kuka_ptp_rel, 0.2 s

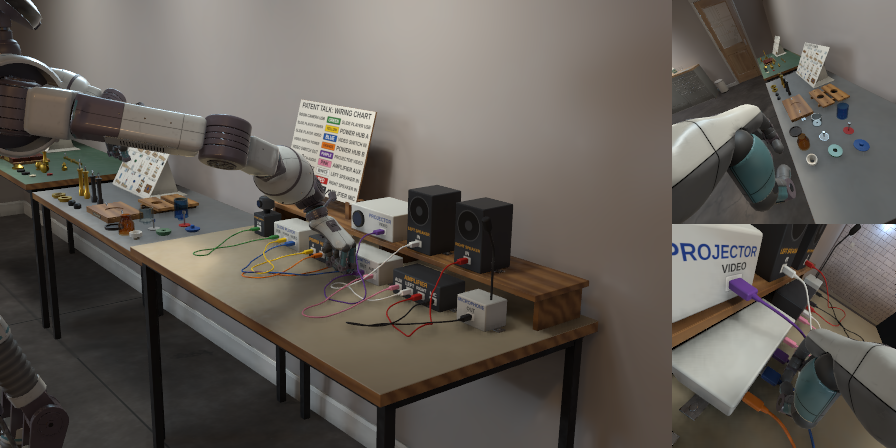R joints 96 35 -110 66 -119 77 -51, 843 -368 820, 7 10 -99, 11 -99 -9, 0, tips 24 49 133, 28 65 135, 9 56 78. L joints 123 79 -120 124 -130 95 -38, 567 512 1038, 25 0 -97, 0 -100 0, 11, tips 24 -36 133, 26 -80 135, 8 -54 93. Torso joints 524. Base. Camera -505 -2199 1571, 57 78 -26, 81 -59 0

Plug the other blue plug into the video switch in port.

R: PTP_REL {A1 0.05, A2 -1.43, A3 -1.02, A4 -1.03, A5 -1.40, A6 1.51, A7 0.76}
L: PTP_REL {A1 0.04, A2 -0.01, A3 0.03, A4 0.16, A5 0.00, A6 0.16, A7 0.09}
